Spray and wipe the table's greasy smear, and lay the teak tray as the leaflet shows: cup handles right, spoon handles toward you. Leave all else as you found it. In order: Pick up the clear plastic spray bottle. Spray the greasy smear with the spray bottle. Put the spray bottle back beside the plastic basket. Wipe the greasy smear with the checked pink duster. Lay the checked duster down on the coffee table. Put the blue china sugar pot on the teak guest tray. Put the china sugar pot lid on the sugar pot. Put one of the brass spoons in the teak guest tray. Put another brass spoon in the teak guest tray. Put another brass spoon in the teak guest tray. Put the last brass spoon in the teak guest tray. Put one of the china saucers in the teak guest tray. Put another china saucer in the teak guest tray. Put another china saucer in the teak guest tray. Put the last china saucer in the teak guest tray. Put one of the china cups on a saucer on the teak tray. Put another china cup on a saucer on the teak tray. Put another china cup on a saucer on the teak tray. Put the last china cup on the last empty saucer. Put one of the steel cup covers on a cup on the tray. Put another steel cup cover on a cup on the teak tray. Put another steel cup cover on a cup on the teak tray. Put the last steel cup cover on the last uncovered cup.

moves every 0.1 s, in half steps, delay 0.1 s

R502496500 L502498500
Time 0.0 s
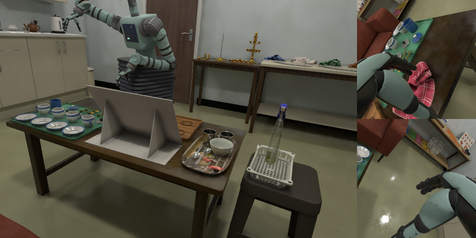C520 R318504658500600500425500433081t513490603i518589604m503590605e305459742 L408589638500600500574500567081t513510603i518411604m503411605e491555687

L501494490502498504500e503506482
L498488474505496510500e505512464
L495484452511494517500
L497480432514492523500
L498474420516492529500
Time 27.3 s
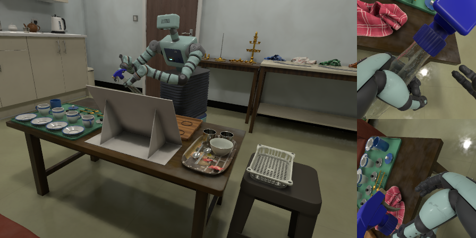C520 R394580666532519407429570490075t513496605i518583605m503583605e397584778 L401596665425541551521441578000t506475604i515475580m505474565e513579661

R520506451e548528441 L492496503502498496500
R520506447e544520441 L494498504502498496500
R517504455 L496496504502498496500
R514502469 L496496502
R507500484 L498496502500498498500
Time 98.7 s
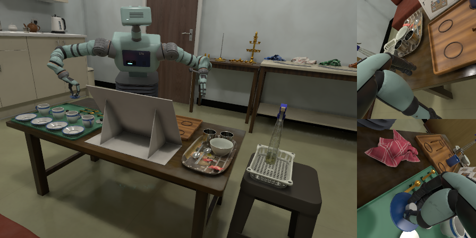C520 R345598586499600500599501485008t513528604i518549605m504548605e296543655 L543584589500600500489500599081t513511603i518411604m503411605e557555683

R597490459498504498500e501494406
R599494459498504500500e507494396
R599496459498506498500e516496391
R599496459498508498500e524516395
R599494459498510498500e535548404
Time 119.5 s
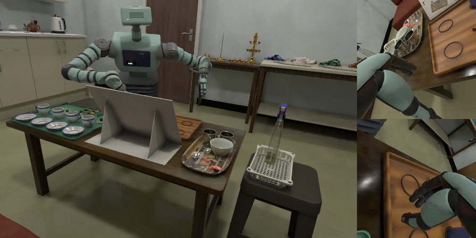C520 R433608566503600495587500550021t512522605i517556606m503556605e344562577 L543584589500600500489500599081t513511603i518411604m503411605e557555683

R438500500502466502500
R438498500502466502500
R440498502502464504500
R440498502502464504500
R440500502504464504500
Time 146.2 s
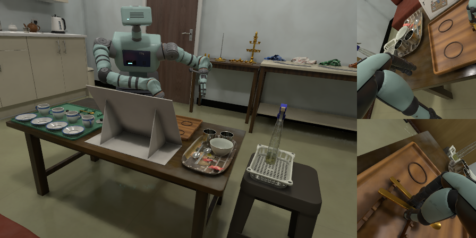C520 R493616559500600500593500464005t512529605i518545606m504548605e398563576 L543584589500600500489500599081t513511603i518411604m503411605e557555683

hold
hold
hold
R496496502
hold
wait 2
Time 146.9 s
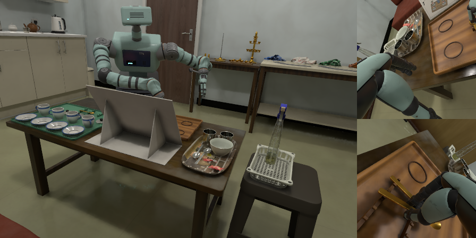C520 R492616559500600500593500464005t512529605i518545606m504548605e397564576 L543584589500600500489500599081t513511603i518411604m503411605e557555683

R498496502498504500500
R498496502496512500500
R498498502496518502500
R498500502494522502500
R498502502492522501500
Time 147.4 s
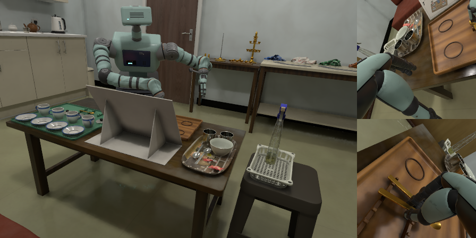C520 R492616559499600497589500455005t512529605i518545606m504548605e398564577 L543584589500600500489500599081t513511603i518411604m503411605e557555683

R498500502494520502500
R498500502496516502500
R498502504496512502500
R498506504
R498510502
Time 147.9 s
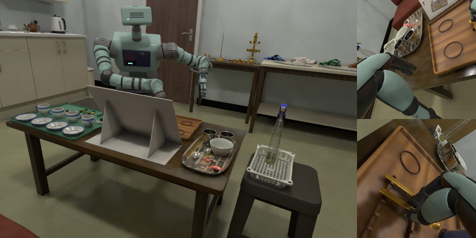C520 R492617559497600493581499442005t512529605i518545606m504548605e400567579 L543584589500600500489500599081t513511603i518411604m503411605e557555683

hold
hold
hold
R498490500
R498482500
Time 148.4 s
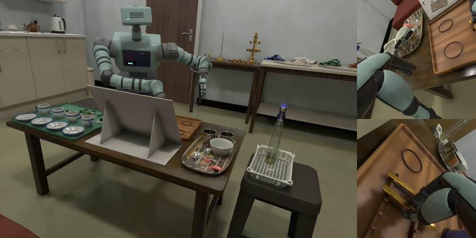C520 R492619559497600493581499442005t512529605i518544606m504548605e400568580 L543584589500600500489500599081t513511603i518411604m503411605e557555683

R498480502
R500482502
hold
R498494502
hold
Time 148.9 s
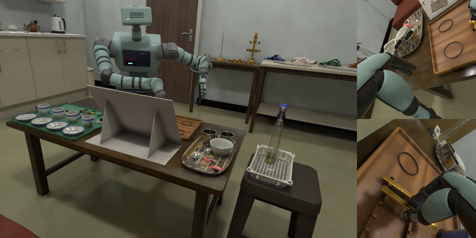C520 R492616559497600493581499442005t512529605i518544606m504548605e400566579 L543584589500600500489500599081t513511603i518411604m503411605e557555683

hold
R498498502496500502500e506494498
R498500502490500503500
R500502502486498505500
R500502502486498505500
R498502502488498505500
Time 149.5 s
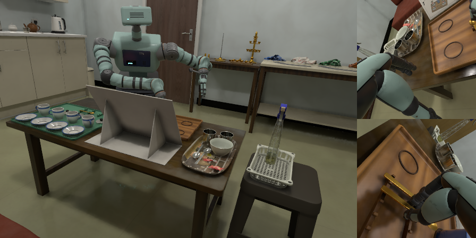C520 R492616559494599487582497442005t512529605i518544606m504548605e401566579 L543584589500600500489500599081t513511603i518411604m503411605e557555683

R498502502492498503500
R498506502
R498510502
hold
hold
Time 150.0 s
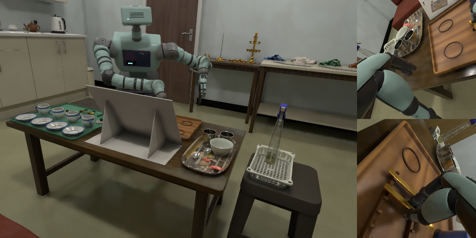C520 R492619559492598480582495443005t512529605i518544606m504547605e402567580 L543584589500600500489500599081t513511603i518411604m503411605e557555683

hold
R498490500
R498482500
R498480502
R500484502
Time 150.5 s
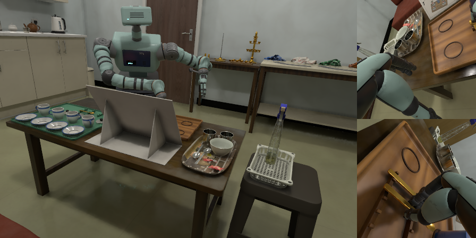C520 R491618558492598480582495443004t512529605i518544606m504547605e401567580 L543584589500600500489500599081t513511603i518411604m503411605e557555683

R500488502
hold
hold
hold
R500500502494502502500
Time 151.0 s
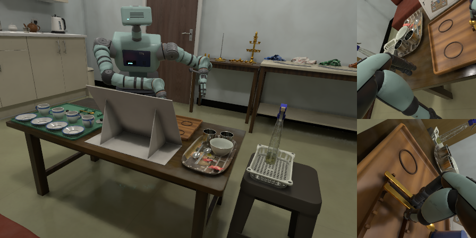C520 R492616559492598480582495443004t512529605i518544606m504547605e401566580 L543584589500600500489500599081t513511603i518411604m503411605e557555683

R500502500488504505500
R500504500486504505500
R500504500486504505500
R500508502
R498512502
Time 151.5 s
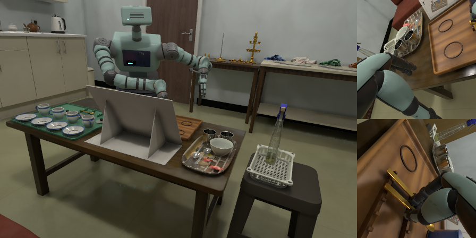C520 R492618558487595471581493442004t512529605i518544606m504547605e404567582 L543584589500600500489500599081t513511603i518411604m503411605e557555683

hold
hold
Rt500504499i500500499
Ri500500499
hold
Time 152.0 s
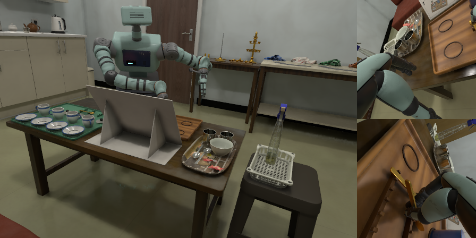C520 R492619558487595470581493441000t513532604i518541605m504545603e405568583 L543584590500600500489500599081t513511603i518411604m503411605e557555683

R498494502t500504499
R498486502
R498482500e501490492
R498482502
R498488502
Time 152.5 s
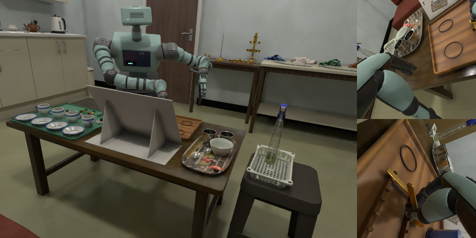C520 R492617558487595471581493441000t512533604i518541605m504546604e404567582 L543584589500600500489500599081t513511603i518411604m503411605e557555683

hold
hold
hold
R498496502494500502500
R498498504490500503500
R496500504486498505500
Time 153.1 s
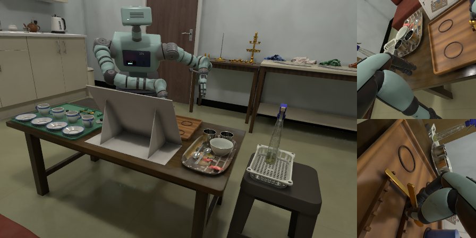C520 R492616558487594469581492442000t512533604i518541605m504546604e405567581 L543584589500600500489500599081t513511603i518411604m503411605e557555683

R496502504483498507500
R496502504484500505500
R498502504488500503500
R498504502
R498508502
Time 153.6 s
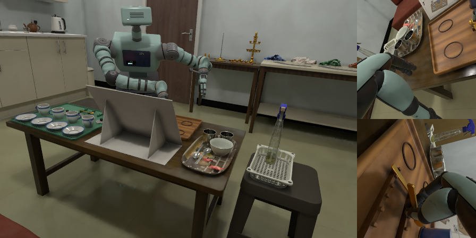C520 R491617558483588457582488443000t512533604i518541605m504546604e406568583 L543584589500600500489500599081t513511603i518411604m503411605e557555683

hold
R498500502
hold
hold
R498488502
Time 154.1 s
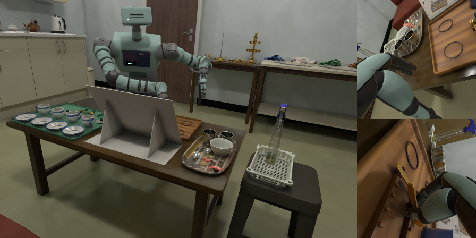C520 R491619558482588456582488444000t512533604i518541605m504546604e406569584 L543584589500600500489500599081t513511603i518411604m503411605e557555683

R498480502
R498480500
R498484500
hold
R500494502
